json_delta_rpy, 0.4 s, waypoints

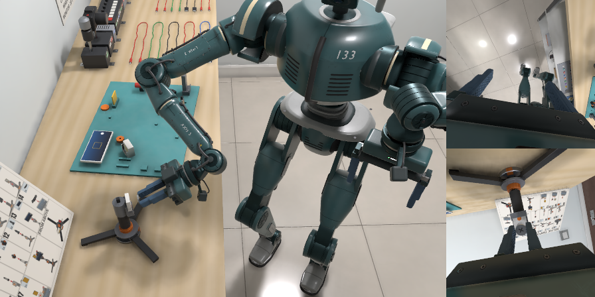R 531 -273 140, 70 -61 -37, 66 76 0, 23. L 387 253 372, 0 0 -100, 0 -100 0, 110. Base. Camera 1003 269 1025, -59 -37 -71, -53 85 0

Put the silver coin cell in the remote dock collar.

{"right": {"position": {"x": 5.4, "y": -5.5, "z": -1.4}, "rotation": {"roll": 0.0, "pitch": 0.4, "yaw": 0.0}, "grip": 0.00}, "left": {"position": {"x": 0.0, "y": -0.2, "z": -0.4}}, "base": {"forward": -0.5, "left": -0.1, "turn_left": 0.0}}
